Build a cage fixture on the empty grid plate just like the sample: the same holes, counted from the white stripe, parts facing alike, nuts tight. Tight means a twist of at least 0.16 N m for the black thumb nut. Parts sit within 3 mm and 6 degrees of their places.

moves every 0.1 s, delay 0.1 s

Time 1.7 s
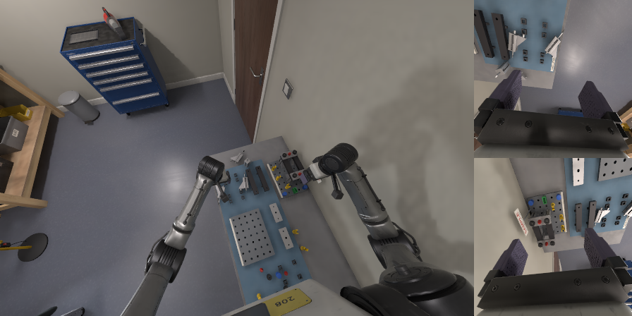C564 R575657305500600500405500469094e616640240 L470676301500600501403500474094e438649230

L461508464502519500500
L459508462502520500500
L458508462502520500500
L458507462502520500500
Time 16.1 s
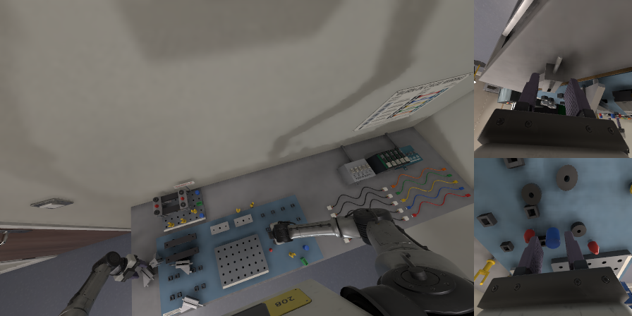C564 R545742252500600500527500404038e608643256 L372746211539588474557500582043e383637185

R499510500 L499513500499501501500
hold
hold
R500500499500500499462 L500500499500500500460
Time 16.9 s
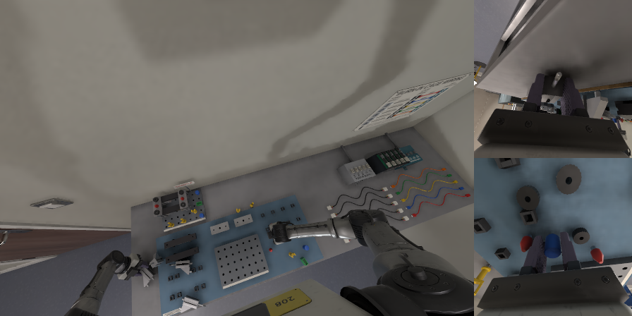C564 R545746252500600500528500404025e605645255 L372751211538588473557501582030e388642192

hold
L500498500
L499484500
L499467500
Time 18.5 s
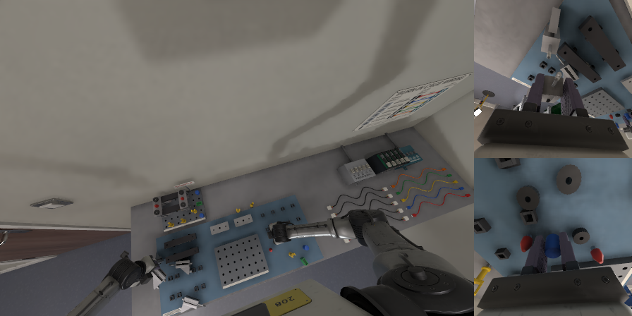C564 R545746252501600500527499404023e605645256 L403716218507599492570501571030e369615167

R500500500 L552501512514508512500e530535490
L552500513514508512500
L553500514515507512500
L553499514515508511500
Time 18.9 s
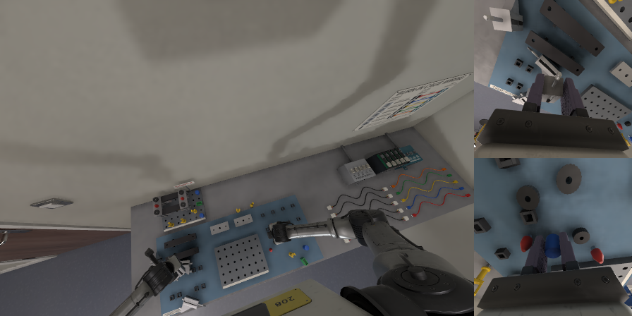C564 R545746252501600500527499404023e605645256 L425716223490599512578500563030e381629163

L553500513515508511500
L553499513515508511500
L554499513516508510500
L554499513516508510500
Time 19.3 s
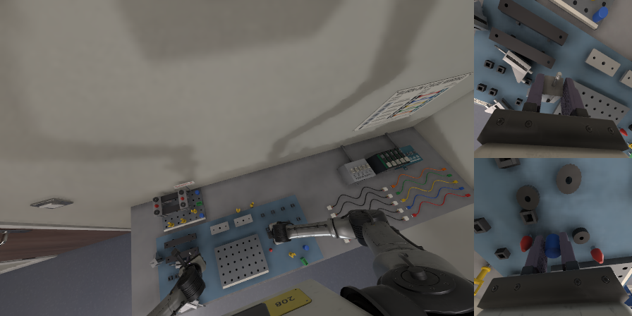C564 R545746252501600500527499404023e605645256 L447716228478591535584500554030e398643161

L554499513516508509500
L555498513516508508500
L554498513517508508500
L554498513517508508500
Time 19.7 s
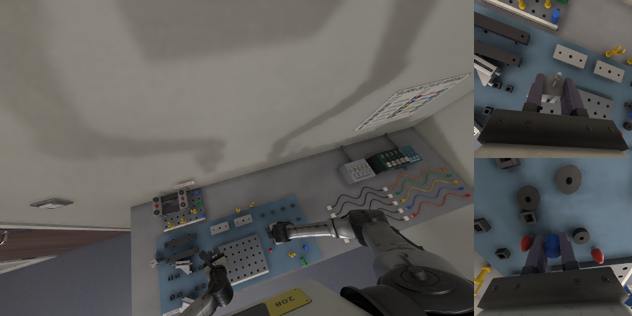C564 R545746252501600500528500404023e605645256 L470715233472577558590500544030e417653162

L555498513517509507500
L554498513517509507500
L549501511516508506500
L541505509514506504500
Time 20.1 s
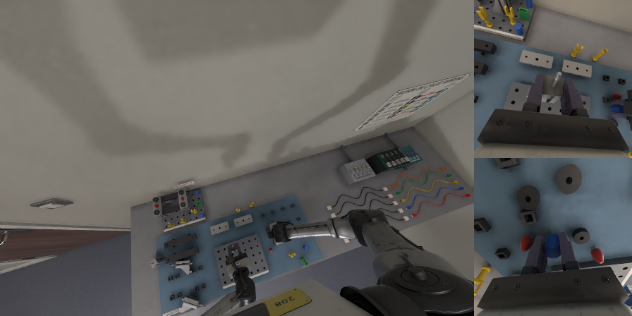C564 R545746252501600500528499404023e605645256 L492715238473557578595500533030e435659167

L527514506509504502500
L515521503504502501500
L505524501
L502522500
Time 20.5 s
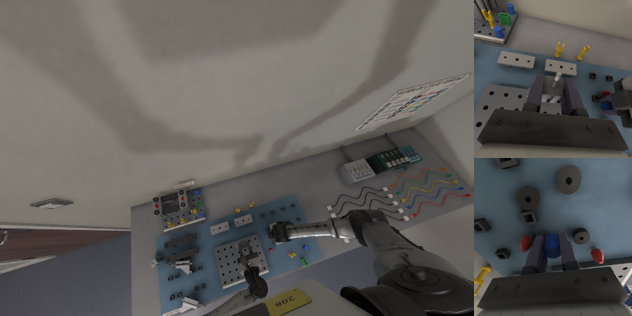C564 R545746252501600500528500404023e605645256 L502721241475547585596500528030e447661173

L500514500
hold
hold
L500500499
hold
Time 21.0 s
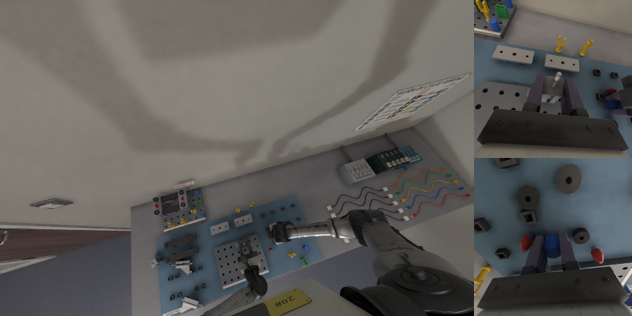C564 R545746252501600500528500404023e605645256 L503726241475547585596500528030e450662175

hold
L500501499
L500501498
L500502498
L500503499
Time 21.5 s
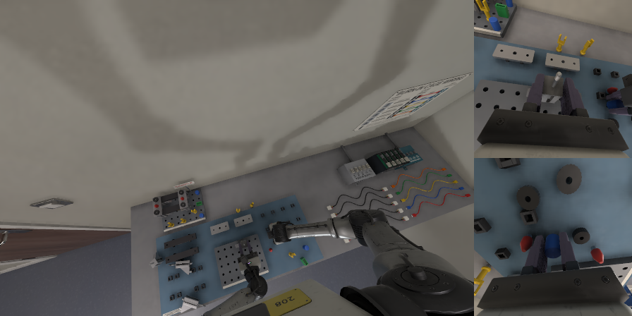C564 R545746252501600500528500404023e605645256 L503726240475547585596500528030e450661175

L500504500
L500505501
L500508500
L500510500
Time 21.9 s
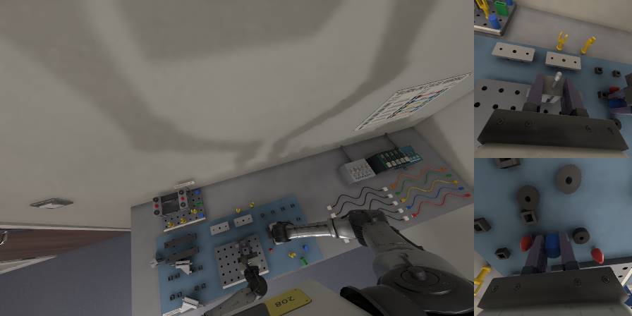C564 R545746252501600500527499404023e605645256 L503728240475547585596500528030e450662175

L499511500
hold
hold
L500501501500500500500
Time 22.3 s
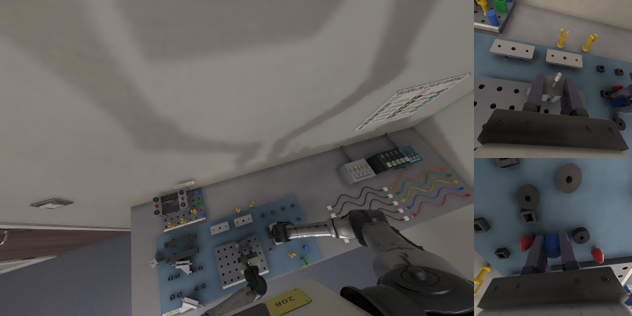C564 R545746252500600500528500404023e605645255 L503731240476547585596499528029e452662176

hold
hold
L500500501500500500510
hold
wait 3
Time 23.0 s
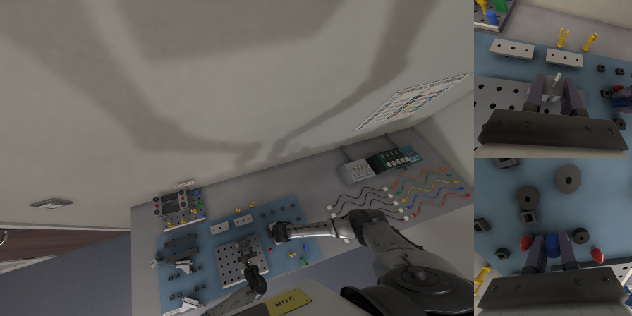C564 R545746252501600500528499404023e605645256 L503731240475547585596500528030e452662177

hold
L500497499
L500484499
L499471499500501500504
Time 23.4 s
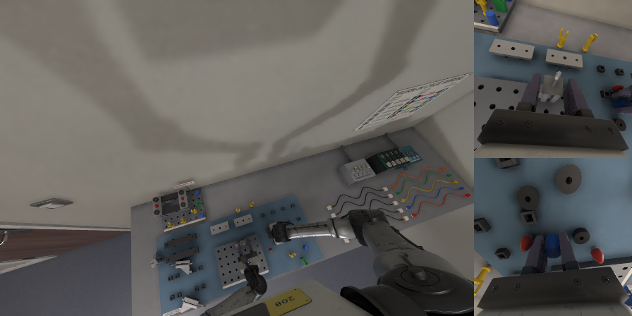C564 R545746252501600500528500404023e605645256 L503730240476547585596500528040e452662177

L496468495498503500500
R499498500 L493473491495507499500e469496486
R494488498 L491485488491511498500
R486479497e501496506 L490496487489514498500
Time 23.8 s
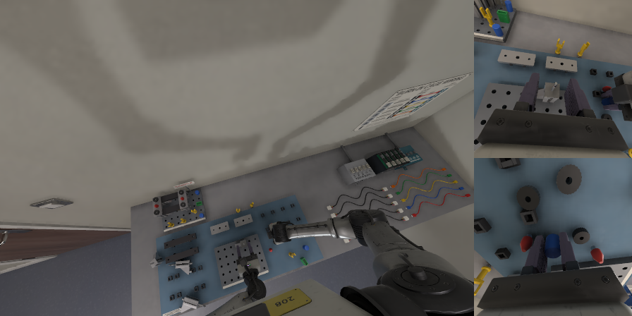C564 R545746252501600500528499404023e605645256 L501719238480550584597500523044e443661171

R472481492 L490503486488515499500
R459488488 L489505485488515499500
R451493485 L488507483488516500500
R454496487 L488507483488516500500
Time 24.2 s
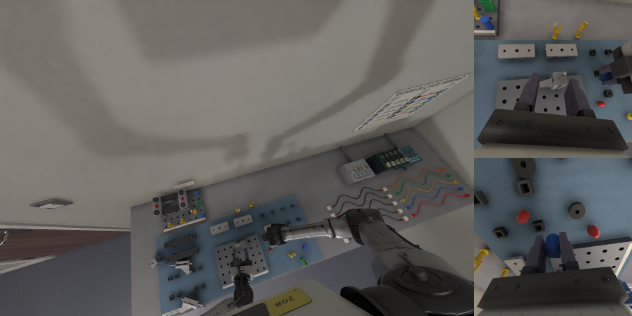C564 R537739250500600500527500404023e601647256 L498719233495562578600500506044e428658168

R467502491 L489507483488515501500
R481507495 L488506483488515501500
R493507498 L488506482488515502500
L487506483488515503500
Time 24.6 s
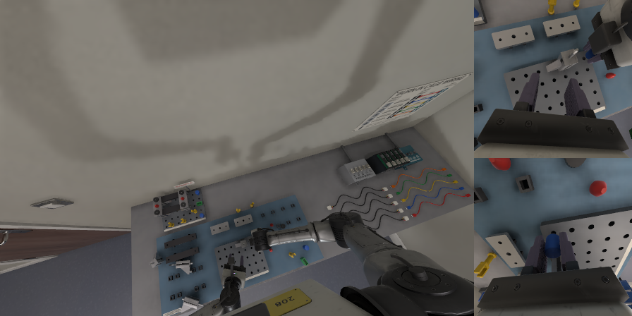C564 R520739245501600500527499404023e590653254 L492722225512576563598500481044e416655169

R500501500500500501500 L487507483488516504500
L487506483488516505500
R500500500 L487506482488515505500
L487506482489515505500
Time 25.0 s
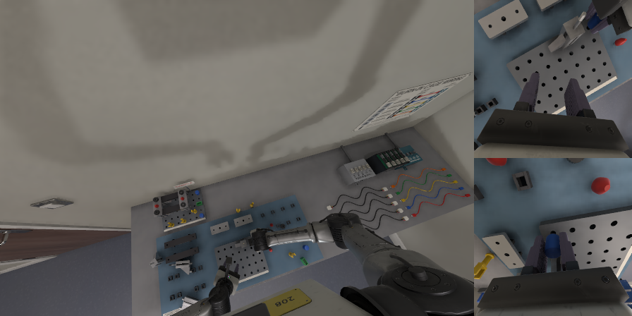C564 R520740245500600500528500404023e590653254 L487724218520587546591501459044e406652174

L485506483489515506500
L485506483489515507500
L486506483490515508500
L486505483491516508500
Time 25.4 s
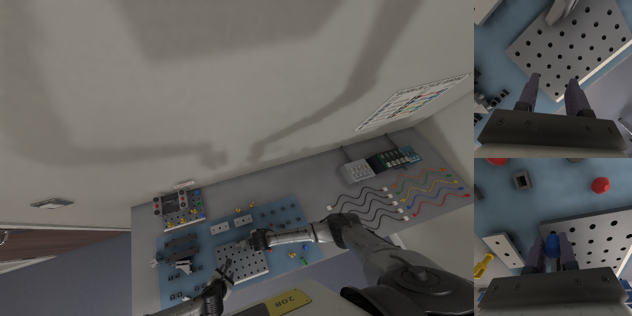C564 R520740245500600500527500404023e590653254 L481727211520594527580500441044e399649181

L485505483491516508500
L484505483491515509500
L485505482491515510500
L485505483492515510500
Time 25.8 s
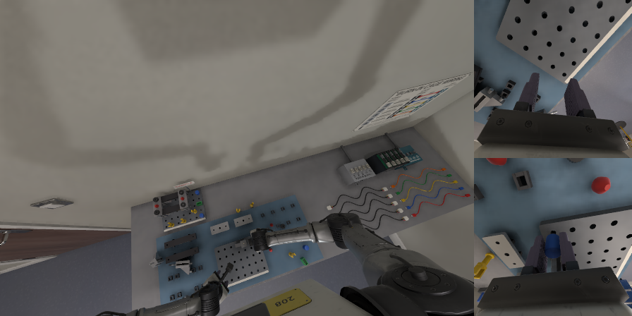C564 R520740245500600500527500404023e590653254 L474729203513599511565500424044e396648186

L484505484493515510500
L484505484494515511500
L485505484494515511500e503502519
L485504484494515511500e504502522
